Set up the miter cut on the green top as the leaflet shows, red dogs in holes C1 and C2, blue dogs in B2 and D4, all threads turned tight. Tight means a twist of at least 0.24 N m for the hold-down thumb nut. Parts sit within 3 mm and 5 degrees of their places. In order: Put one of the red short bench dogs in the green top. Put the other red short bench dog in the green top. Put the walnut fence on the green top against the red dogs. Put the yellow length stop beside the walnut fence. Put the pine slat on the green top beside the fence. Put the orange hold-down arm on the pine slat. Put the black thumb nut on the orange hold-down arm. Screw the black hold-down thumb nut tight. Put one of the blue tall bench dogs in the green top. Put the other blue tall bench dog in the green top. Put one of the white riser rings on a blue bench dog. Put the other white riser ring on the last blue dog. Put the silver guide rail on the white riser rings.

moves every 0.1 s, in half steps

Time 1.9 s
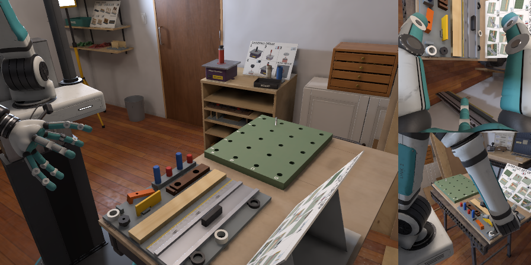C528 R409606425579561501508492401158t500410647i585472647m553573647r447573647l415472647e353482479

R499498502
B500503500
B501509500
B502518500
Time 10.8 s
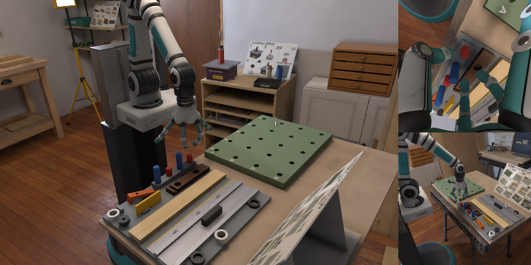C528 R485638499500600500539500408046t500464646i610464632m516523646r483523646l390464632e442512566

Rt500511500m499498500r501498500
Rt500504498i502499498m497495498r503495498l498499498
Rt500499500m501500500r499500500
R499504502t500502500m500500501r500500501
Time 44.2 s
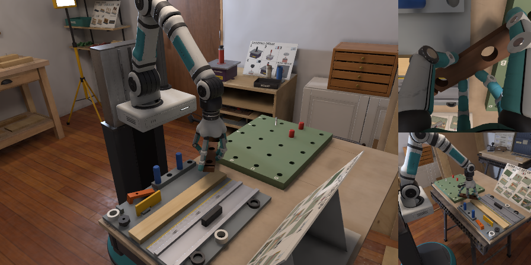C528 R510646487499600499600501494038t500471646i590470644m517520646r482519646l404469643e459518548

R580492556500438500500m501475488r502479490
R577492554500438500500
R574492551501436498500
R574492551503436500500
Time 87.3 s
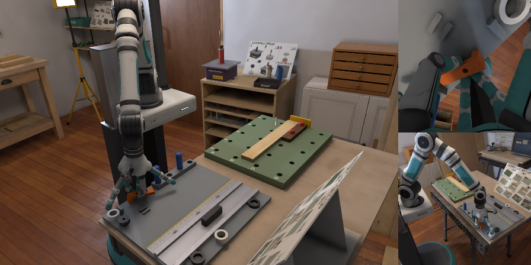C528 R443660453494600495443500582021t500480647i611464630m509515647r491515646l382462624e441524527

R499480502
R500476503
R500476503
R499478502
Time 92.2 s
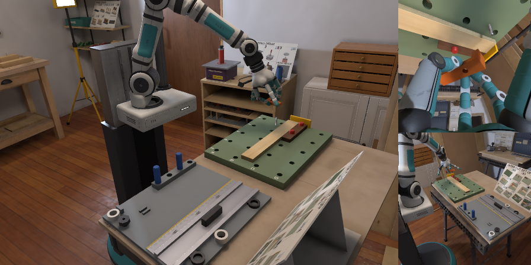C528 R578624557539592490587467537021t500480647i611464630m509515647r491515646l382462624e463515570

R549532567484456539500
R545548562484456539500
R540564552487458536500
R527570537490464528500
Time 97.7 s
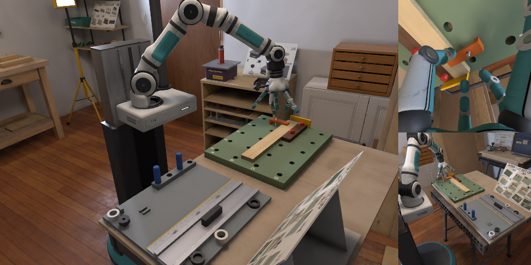C528 R589640572510599487567503575068t500457652i607465634m525534652r475534651l396466637e492530575

Rt500456496i479507512m528539495r472539495l518506510
Rt500472494
Rt500485496
hold
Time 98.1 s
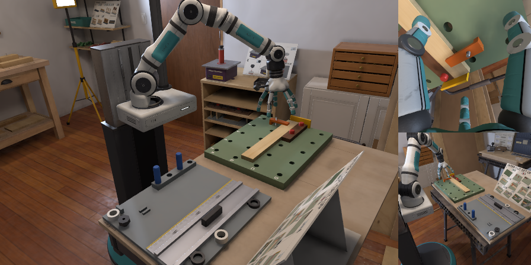C528 R589640572510599487567503575158t500412647i587472646m552571647r448571647l413472647e492530575

Rt500497499l501500500
Rt500501500
R497488498t500506500i496501501m498497500r502497500l504501500
R497472498501500498500t500509500i492502501m496494500r504494500l507502500
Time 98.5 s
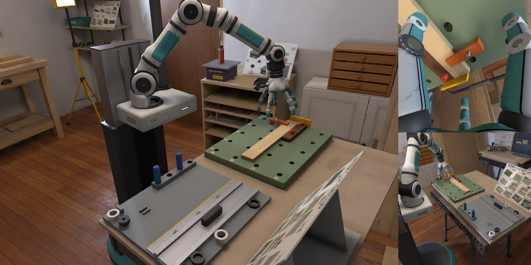C528 R589640572510599487566503575158t500411647i586472646m552572647r448572647l415472647e492530575

R492456494501498496500t500510500i490503500m494492500r506492500l509503500
R486442486502498491500t500510500i489504500m494492500r506492500l510503500
R475434467502496481500t500508500i490503500m494492500r506492500l510503500
R461432446504494470500t500506500i490503500m494491500r506491500l510503500
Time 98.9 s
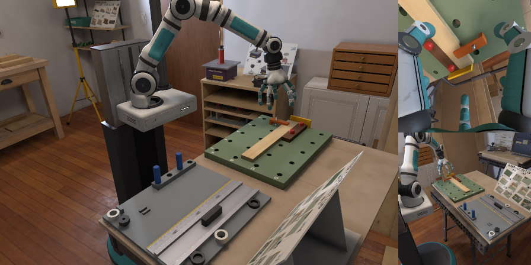C528 R587630569515598488566499575139t500422647i574476647m546563647r454563647l426476647e483523573

R446440424501494460500t500505500i490503500m494491500r506491500l510503500
R435456405496494453500t500505500i490503500m494491500r506491500l510504500
R428474397490494454500t500506500i490504500m493491500r507491500l510504500
R428488394484496459500t500507500i490504500m493491500r507491500l510504500
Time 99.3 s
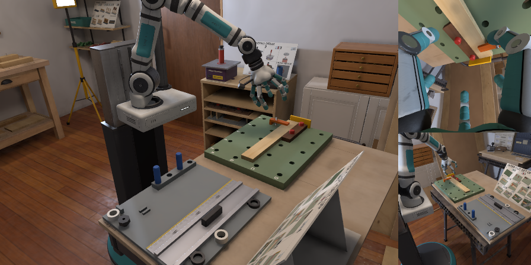C528 R574619548549587488557479579115t500430647i561480647m538551647r463551647l439480647e457513570

R429494393481498472500t500508500i489504500m493491500r507491500l511503500
R429498393479500488500t500509500i489503500m493491500r507491500l511503500
R429498390479502501500t500509500i489503500m493491500r507491500l511503500
R429500390478502508500t500509500i489503500m493490500r507490500l511504500
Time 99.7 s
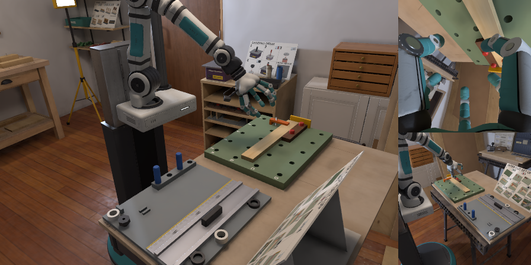C528 R560618525559577477554484583091t500441647i549484647m530541647r471541647l451484647e445511570

R426500390478502511500t500509500i489504500m493490500r507490500l511504500
R422498392480502512500t500509500i488504500m493490500r507490500l512504500
R420498395482502513500t500510500i488504500m493490500r507490500l512504500
R416498397480502515500t500511500i494502500m496495500r503495500l506502500
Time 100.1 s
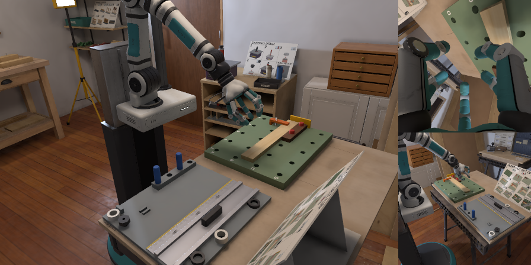C528 R544618502553577465555500584065t500452647i535488647m522530647r479530647l464488647e441511571

R413498400482502516500t500512499i494502499m496495499r503495499l506502499
R408498404483502518500t500512499l504501499
R405500407483502518500t500503499i498501499m499498499r501498499l502501499
R404500408482502519500t500507498i488504496m493490496r508490496l512504496
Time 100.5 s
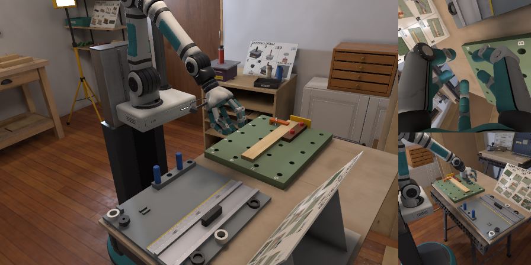C528 R524618481544578455554518582049t500465646i530490646m518525646r481525646l470490646e440511571

R400500410484502520500t500501500i499500500m500499500r501500500l501500500
R396498415487502520500t500503501m501501501
R395498419487502520500t500502501r497504502
R393500423487502520500t500506498i492503497m495494497r505493497l508503497
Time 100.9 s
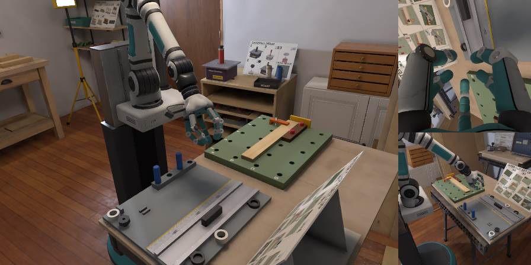C528 R505618465534578447552532579045t500467646i528491646m517523646r483524646l472491646e440511569

R390500426488502521500t500515493i478507489m487482489r513481489l522507489
R388500429491502521500t500502500i499501500m499499500r501498500l502501500
R387500430495502522500t500496503i509497504m505507504r494507504l491497504
R384500431500502523500t500492504m509512506
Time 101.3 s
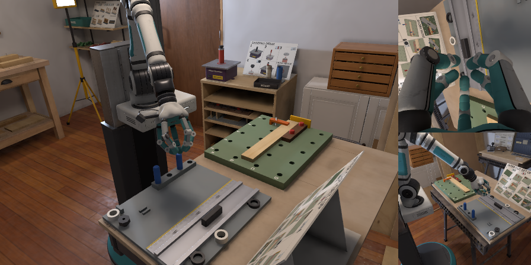C528 R479618448520578440545547576031t500473645i521493644m513518644r487517644l479493644e440512565

R385506432514502524500
R387514430531500525500
R395526432544498522500i501500500l499500500
R406540438552498518500r500501500
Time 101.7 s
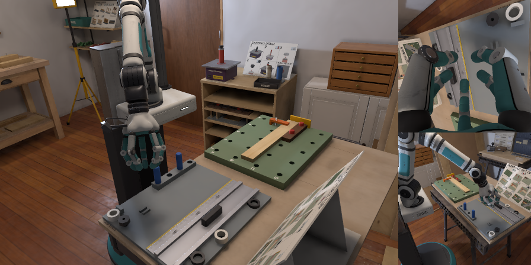C528 R457620435508588453538541583045t500469646i529491647m518524646r482524647l471491647e440515548

R417552444553498514500
R429570454549498509500
R446582465542498505500
R468580479527498504500
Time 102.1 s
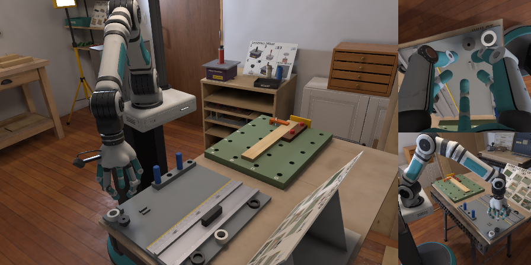C528 R439637424501600493534506594045t500469646i529491647m518525646r482525647l471491647e438529520

R483568492516498502500
R494550501
R499534502
R500514503
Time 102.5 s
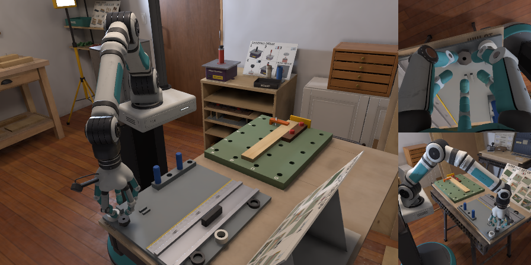C528 R437649423500600500533499594045t500469646i529491647m518525646r482525647l471491647e437536511

hold
hold
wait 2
R503498502
hold
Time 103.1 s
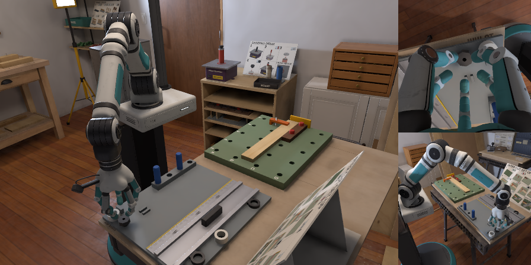C528 R437649423500600500533500594045t500469646i529491647m518525646r482525647l471491647e437536511

R502498504
hold
hold
R499514502
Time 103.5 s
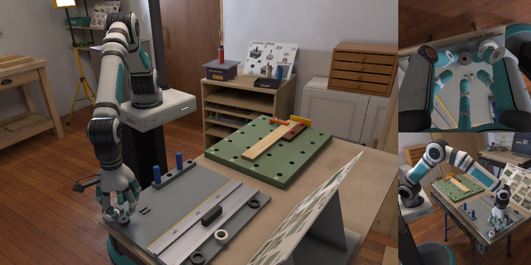C528 R437649423500600500533500594045t500469646i529491647m518525646r482525647l471491647e437536512

R500532503
R499540504
R499538504
R500530503
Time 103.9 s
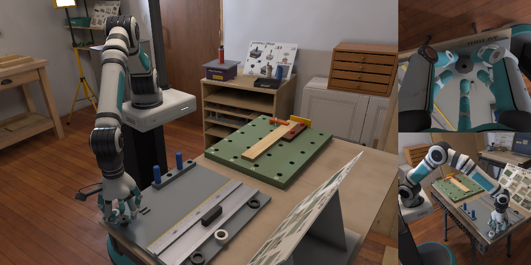C528 R437657423500600500533500594045t500469646i529491647m518525646r482525647l471491647e437539509

R500522503
R499510502
R499502502
hold
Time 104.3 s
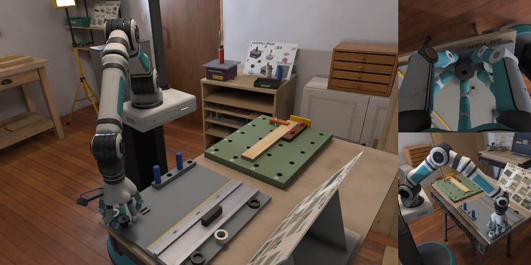C528 R437661423500600500533500594045t500469646i529491647m518525646r482525647l471491647e437540507

hold
Rt500501500i498500500m499499500r501498500l502500500
Rt500505500i495501500m497496500r503495500l505501500
hold
Rt500505500i495502500m497496500r504495500l505502500
Rt500505500i495502500m497496500r504495500l505502500
